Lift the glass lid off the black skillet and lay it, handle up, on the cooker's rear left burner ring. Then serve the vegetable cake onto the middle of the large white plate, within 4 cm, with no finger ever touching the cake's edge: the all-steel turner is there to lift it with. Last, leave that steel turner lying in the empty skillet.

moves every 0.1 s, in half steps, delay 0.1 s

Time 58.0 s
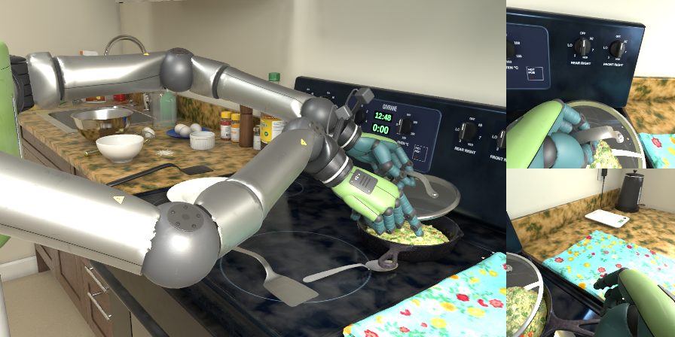C517 R559588456532585542579500439072t515488623i515605624m506543574r490540566l478538559e479562379 L577582494549572451429500430000t517447619i523442625m505462618r490457556l478458551e459531532

hold
Lt507480488i491518491m499504498
Li490518491
Li491519490
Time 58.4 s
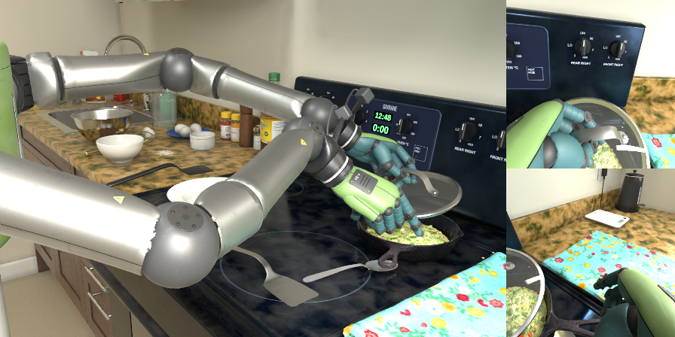C517 R559588456532585542579500439072t515488623i515605624m506543574r490540566l478538559e479562379 L577582494549572451429500430000t518445619i526445624m504464617r490457556l478458551e459531532

Lm500503498
hold
hold
Lt510481488
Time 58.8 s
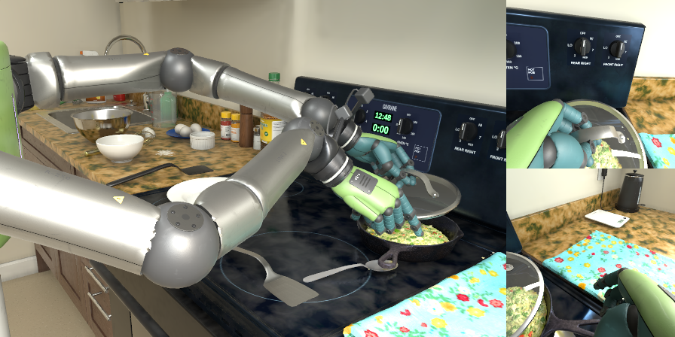C517 R559588456532585542579500439072t515488623i515605624m506543574r490540566l478538559e479562379 L577582494549572451429500430000t516444619i523444624m505464617r490457556l478458551e459531532

hold
hold
hold
Li496522489
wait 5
Li496523488
Lm500503499
hold
hold
hold
Lm499504497
hold
Lm499503498
Lm500502499
hold
hold
Lm500503498
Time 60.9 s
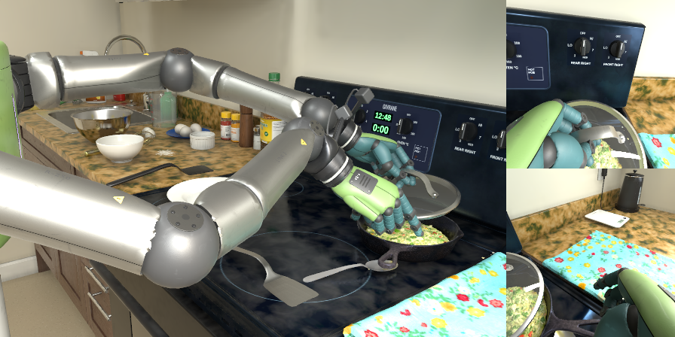C517 R559588456532585542579500439072t515488623i515605624m506543574r490540566l478538559e479562379 L577582494549572451429500430000t516444619i523444624m505464617r490457556l478458551e459531532

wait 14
Lt511482489
hold
hold
hold
hold
hold
hold
hold
hold
hold
hold
hold
Lt510482488
hold
hold
Lt510482489
hold
hold
hold
R498500500t500502501i500498501 L498498502
R494500501500496500500t500508502i500488502 L493496511
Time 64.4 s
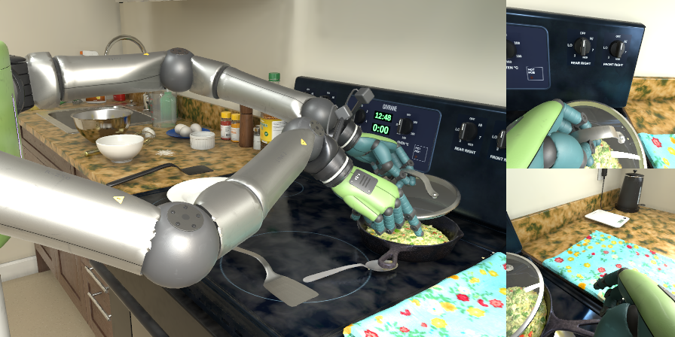C517 R559588456532585542580500440070t515489623i515604624m506543574r490540566l478538559e479562379 L576582494549572451429500430000t516444619i523444624m505464617r490457556l478458551e459531532

R486502502500490500500t500513501i500483501 L483494524
R474504503500484500500 L470494546498498500500
R465504507498478500500t500511500i500490500 L458496564498494500500e461490558
R457506508498472500500t500511500i500489500 L450502577498486500500e454490563
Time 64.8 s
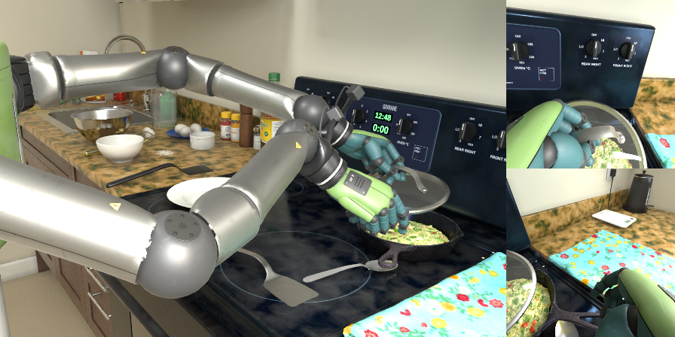C517 R553589458526585546587500451047t515503625i515586625m506543574r490540566l478538559e478564374 L569581505550572452432499427000t516444619i523444624m505464617r490457556l478458551e453530541

R449506511500466500500t500513500i500489500 L446506580496482503500e452496559
R447508509500466500500t500511500i500495500 L443510586497478505500e449500557
R447508509500466500500t500499500i500499500 L442510591494474503500e447500554
R447508511500464500500t500508499i501488499m500500499r500500499l501501499 L443510588494474503500
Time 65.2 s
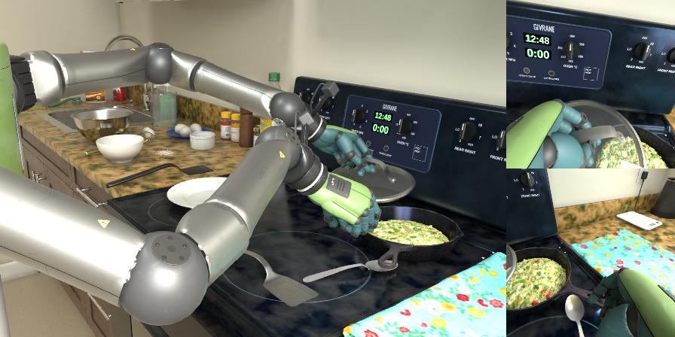C517 R541591460514585550597499475033t515512625i515578625m506543574r490540566l478538559e476566365 L557584525557571459446495416000t516444619i523444624m505464617r490457556l478458551e442529554

R447506511498464500500t499500500i500498500m500500501r500500499l501501500e493498465 L443510586495474505500
R447508511498464502500t500504500m500500501r500499500e496496468 L441512589495474505500
R449506511500466502500t500501500m500500501r500500501l500500501e494498471 L443512588497474505500
R447508509500466500500 L443510588497474505500
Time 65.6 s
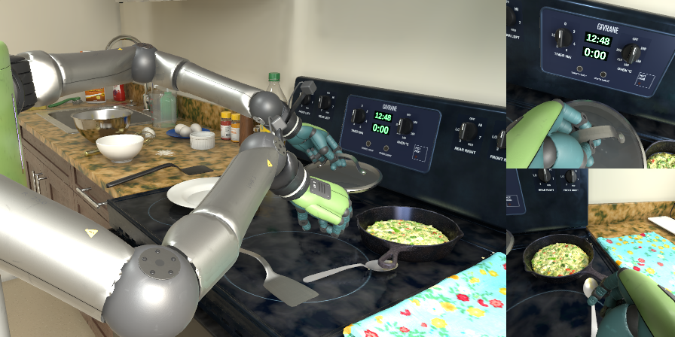C517 R530592463502586552600499498029t515516624i515576625m506543575r490540566l479539559e475566359 L546586542561572467462490408000t516444619i523444624m505464617r490457556l478458551e430530563

R447508511500464500500t500501500 L443510586494474503500
R447508511498464500500 L443512586494474503500e451502527
R449506513498466500500 L447516582497476505500e457500522
R449506511500466502500 L451524573499482504500e460504520
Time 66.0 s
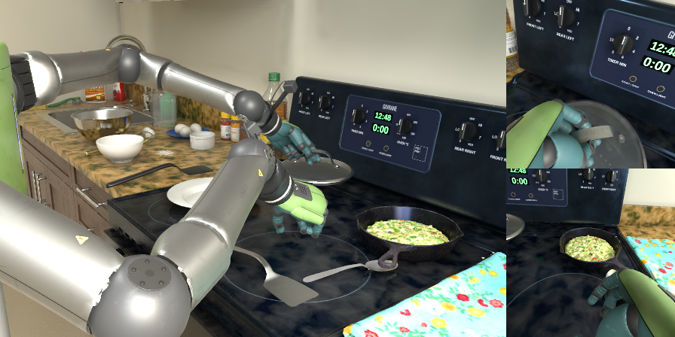C517 R517594466487586549596499527028t515517624i515576625m506543575r490540567l479539560e474566354 L533590563565573477482486403000t516444619i523444624m505464617r490457556l478458551e419531570

R447508511500464502500 L458534562498488502500
R447508511498464500500 L467540551
R447506513498466500500 L473544540
R453506510500470500500 L478542529
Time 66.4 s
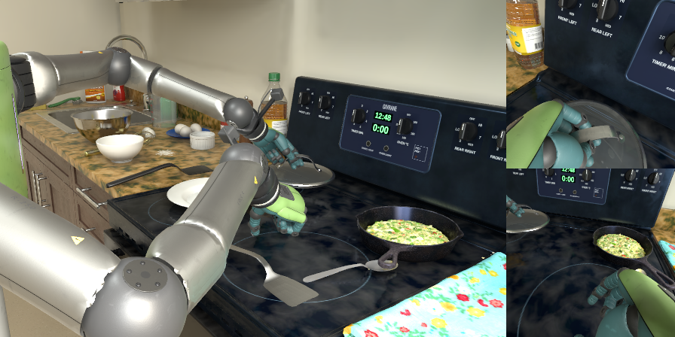C517 R505596468475587543586500551028t515517624i515576625m506543575r490540567l479539560e473566353 L526599574565573479486485402000t516444619i523444624m505464617r490457556l478458551e413534572

R463506507500474500500 L481536521
R473504506500480502500 L482524519
R482502504500488502500 L479516521
R490502501500494500500 L475508524
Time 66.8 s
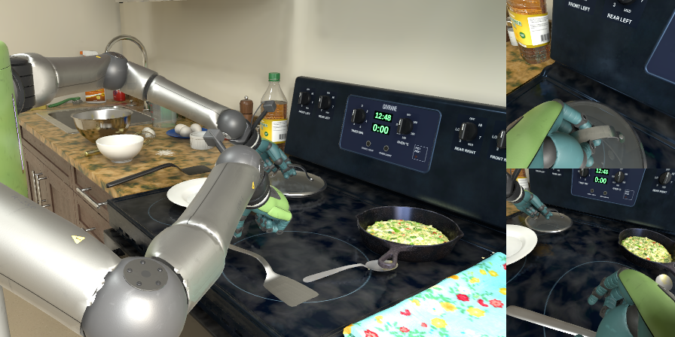C517 R500596469469586540579500562028t515517624i515576625m506543575r490540567l479539560e473566353 L522605578565573479486485402000t516444619i523444624m505464617r490457556l478458551e409536574

R496500501 L475504526
L477502525
L479502521
L484502514e488494504
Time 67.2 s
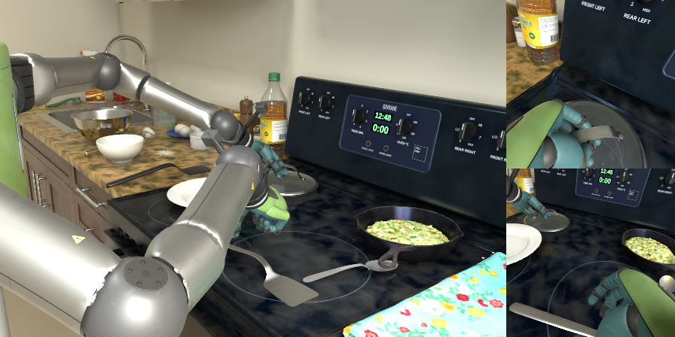C517 R499596469469586540578500562028t515517624i515576625m506543575r490540567l479539560e473566353 L517606584565573480486485402000t516444619i523444624m505464617r490457556l478458551e404537575

L493502507
L498500502
L498502500t508486492i497517492m500502499
Lt503495498i499506498m500501500
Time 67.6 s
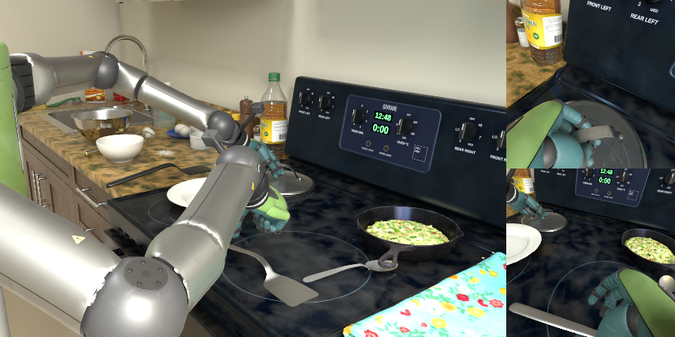C517 R499596469469586540578500562028t515517624i515576625m506543575r490540567l479539560e473566353 L517606584565573479486485402000t515444619i522443624m505464617r490457556l478458551e404536575

Lt500501500i501500500m500499500
Lt500502500i501500499m500499500
Lt500503500i500500499m500498500
Lt500503501i499499500m500497501
Lt499511503i499496500m500489503r500501501l500501501
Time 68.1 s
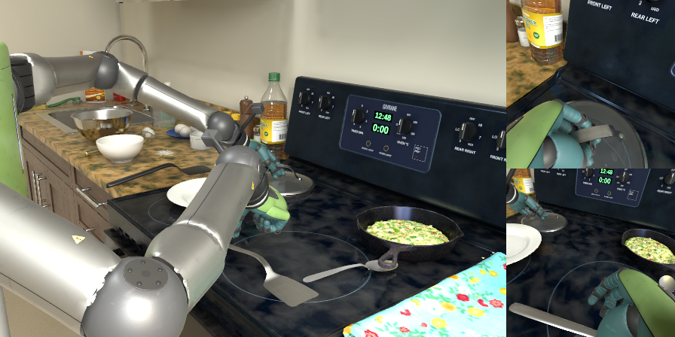C517 R499596469469586540578500562028t515517624i515576625m506543575r490540567l479539560e473566353 L517606584565573479486485402000t516445618i524440625m505463616r490457556l478458551e404536575

Lt499525506i500489501m500476507r500500504
Lt499539505i501483500m500472507r500501505l501502505
Lt498534504i501480501m500473506r500503505l501501504
Li500485500m501471505r500502505l501501506
